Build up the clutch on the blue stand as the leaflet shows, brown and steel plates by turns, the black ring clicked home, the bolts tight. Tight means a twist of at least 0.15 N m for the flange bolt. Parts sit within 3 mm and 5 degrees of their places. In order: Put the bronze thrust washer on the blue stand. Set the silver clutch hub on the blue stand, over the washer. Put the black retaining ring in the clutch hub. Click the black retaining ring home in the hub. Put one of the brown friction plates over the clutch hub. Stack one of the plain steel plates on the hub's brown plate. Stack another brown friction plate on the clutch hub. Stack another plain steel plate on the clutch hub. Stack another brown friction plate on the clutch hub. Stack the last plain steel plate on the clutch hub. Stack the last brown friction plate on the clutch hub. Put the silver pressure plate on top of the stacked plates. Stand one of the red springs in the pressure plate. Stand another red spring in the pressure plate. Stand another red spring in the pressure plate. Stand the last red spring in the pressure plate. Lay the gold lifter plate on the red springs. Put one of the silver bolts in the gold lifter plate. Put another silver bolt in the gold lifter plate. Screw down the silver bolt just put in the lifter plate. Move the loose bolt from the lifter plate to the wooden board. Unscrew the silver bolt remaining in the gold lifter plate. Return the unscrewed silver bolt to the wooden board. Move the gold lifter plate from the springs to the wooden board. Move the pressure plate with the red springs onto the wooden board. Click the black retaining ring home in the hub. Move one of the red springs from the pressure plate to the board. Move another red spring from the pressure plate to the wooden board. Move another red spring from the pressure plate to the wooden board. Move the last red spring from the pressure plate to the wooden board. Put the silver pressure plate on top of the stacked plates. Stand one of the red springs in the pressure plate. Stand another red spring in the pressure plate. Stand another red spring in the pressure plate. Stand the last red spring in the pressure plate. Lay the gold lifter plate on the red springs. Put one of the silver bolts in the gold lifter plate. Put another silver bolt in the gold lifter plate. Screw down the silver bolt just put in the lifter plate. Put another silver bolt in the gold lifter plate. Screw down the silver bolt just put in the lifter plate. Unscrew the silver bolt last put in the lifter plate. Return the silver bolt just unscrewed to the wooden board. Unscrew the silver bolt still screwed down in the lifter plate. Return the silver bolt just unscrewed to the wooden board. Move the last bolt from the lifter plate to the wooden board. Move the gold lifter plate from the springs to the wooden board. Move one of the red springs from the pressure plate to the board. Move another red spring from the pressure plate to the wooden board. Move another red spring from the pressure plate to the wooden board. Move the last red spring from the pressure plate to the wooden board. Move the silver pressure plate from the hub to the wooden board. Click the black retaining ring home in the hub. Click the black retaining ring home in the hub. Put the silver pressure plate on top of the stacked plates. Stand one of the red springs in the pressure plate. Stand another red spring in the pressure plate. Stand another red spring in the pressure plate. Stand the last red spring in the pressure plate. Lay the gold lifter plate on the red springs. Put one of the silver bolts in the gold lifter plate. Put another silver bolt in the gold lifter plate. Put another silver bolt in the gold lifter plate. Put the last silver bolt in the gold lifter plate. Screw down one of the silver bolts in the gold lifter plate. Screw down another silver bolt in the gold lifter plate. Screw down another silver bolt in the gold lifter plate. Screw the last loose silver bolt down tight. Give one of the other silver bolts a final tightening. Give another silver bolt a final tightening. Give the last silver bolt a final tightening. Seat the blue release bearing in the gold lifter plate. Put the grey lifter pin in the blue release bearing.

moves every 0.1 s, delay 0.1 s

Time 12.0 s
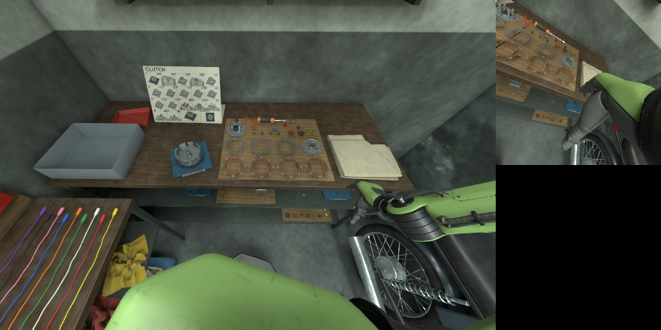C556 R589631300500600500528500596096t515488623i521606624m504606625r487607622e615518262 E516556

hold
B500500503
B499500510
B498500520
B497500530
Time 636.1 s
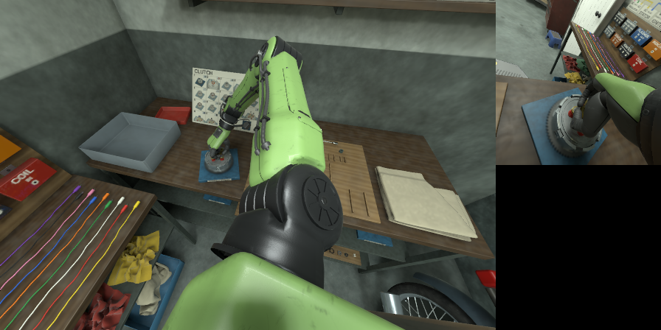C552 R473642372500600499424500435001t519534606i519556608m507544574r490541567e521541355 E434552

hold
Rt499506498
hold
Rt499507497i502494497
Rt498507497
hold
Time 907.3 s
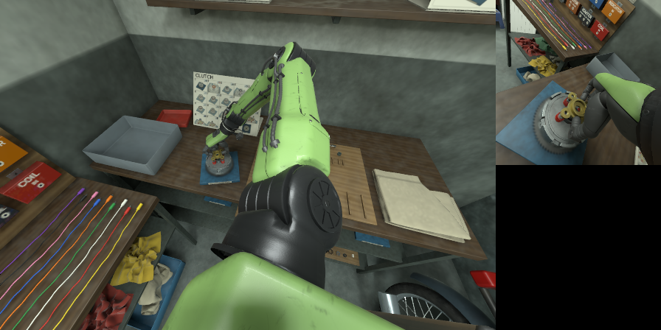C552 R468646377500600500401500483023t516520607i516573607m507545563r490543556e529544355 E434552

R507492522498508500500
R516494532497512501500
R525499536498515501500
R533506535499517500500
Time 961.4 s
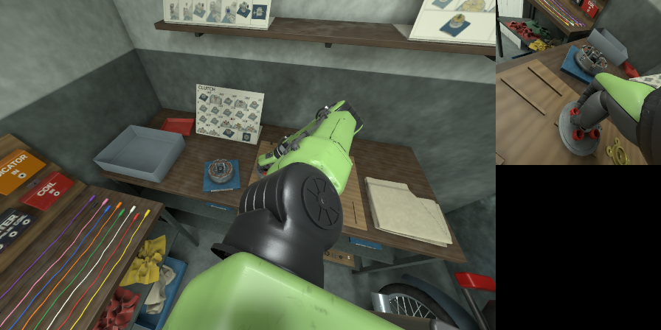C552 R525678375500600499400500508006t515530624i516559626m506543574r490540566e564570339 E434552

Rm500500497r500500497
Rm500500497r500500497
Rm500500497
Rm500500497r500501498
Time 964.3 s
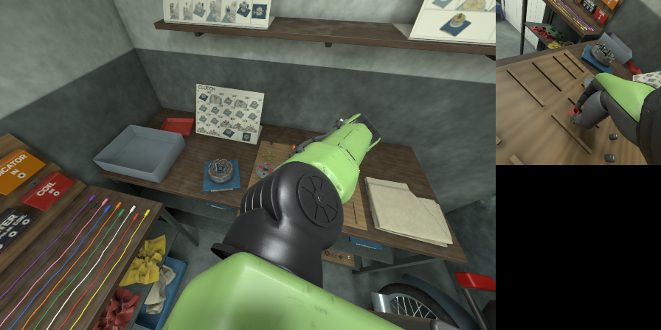C552 R561678369500600499400500498005t515531624i516559625m507544568r490541560e573574330 E434552

R500503500
R500503500
R500504500
R500504500
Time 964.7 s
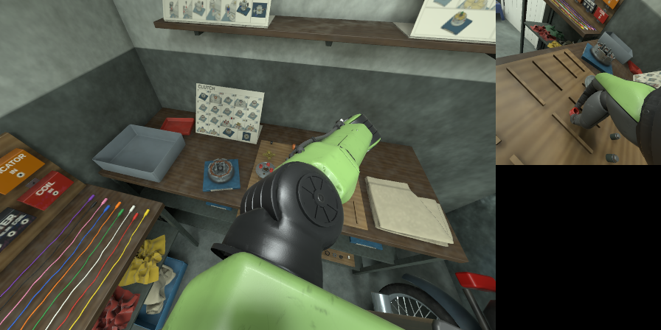C552 R560678369500600499400500498005t515531624i516559625m507544568r490541560e573574330 E434552

R500503500
R499503500
hold
hold
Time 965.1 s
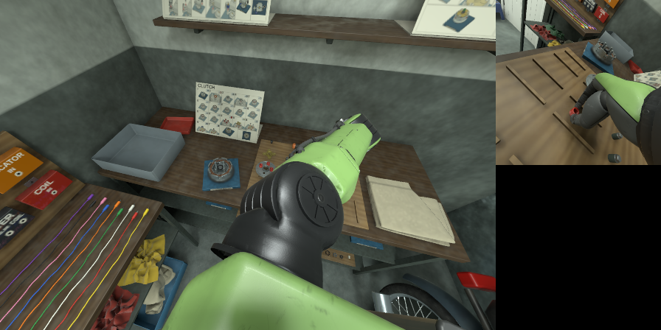C552 R560678369500600499400500499005t515531624i516559625m507544568r490541560e573574330 E434552

hold
Rt500504499i500496499m500500499r500500499
Rt500501500i500499500r500500499
Rt500499500i500501500m500500501r500500501
Rt500498500i500502500m500500501r500500501
Rt500496500i500503500
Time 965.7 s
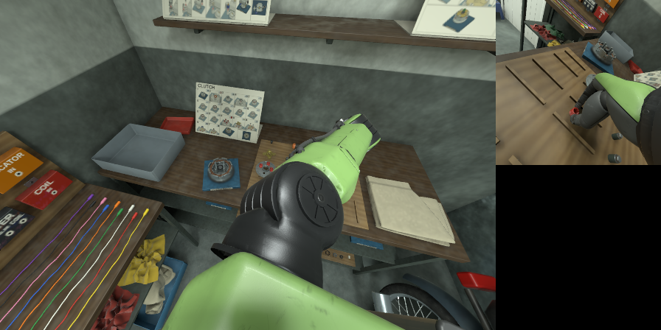C552 R560678369500600499400500499006t515530624i516560626m507544567r490541559e573574330 E434552

Rt500496500i499504500
Rt500497500i499505500m500500501r500500501
Rt500499500i500504500m500499503r500499503
Ri500503500m500499504r500499504
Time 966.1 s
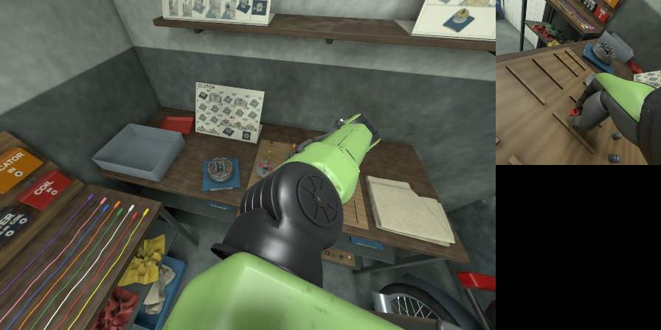C552 R560678369500600499400500499013t515526624i515564626m507544568r490541560e573574330 E434552

Rr500499504
Rm499500502r500500503
Rm499500502
hold
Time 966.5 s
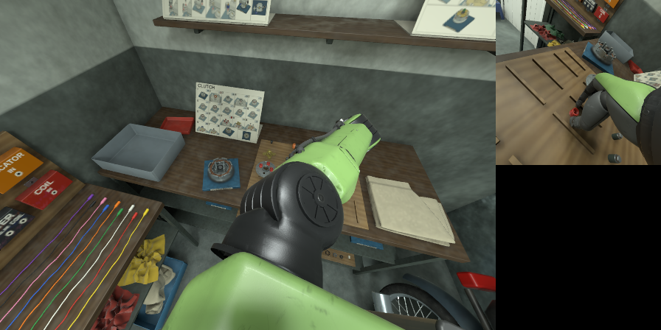C552 R560678369500600499400500499014t515526624i515567626m506543573r490540565e573574330 E434552

Rm500501502
hold
R500499500
R500495500498498501500
R500490501497497501500
R496486506496498501500
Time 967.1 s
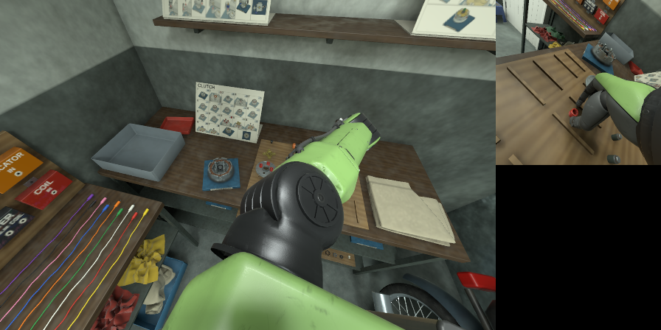C552 R560676369499600497400499497014t515526624i515567626m506544574r490540566e572574331 E434552

R490483513495501501500
R479484523496506501500
R469486531498509500500
R463488534499511500500
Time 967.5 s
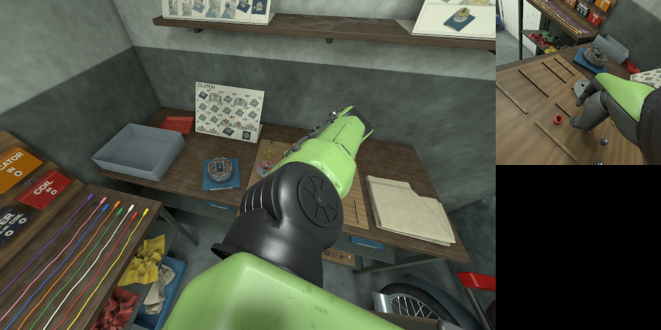C552 R554669377498600491400498501014t515526624i515567626m506544574r490540566e568572335 E434552

R461490531500512501500
R461497523500512500500
R464503515500512498500
R474506507501509498500
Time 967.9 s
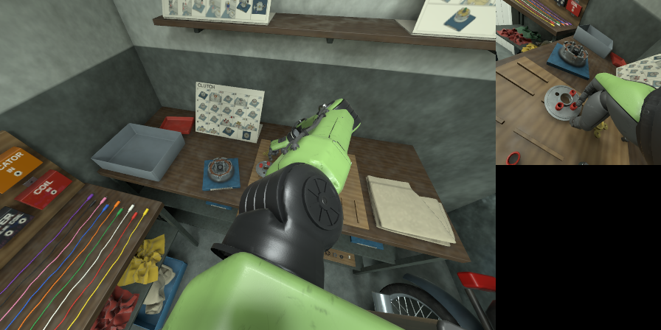C552 R537667388497600491402499519014t515526624i515567626m506544574r490540566e562570340 E434552

R485507502501506498500
R493506499501504499500
R497505499501503499500
hold
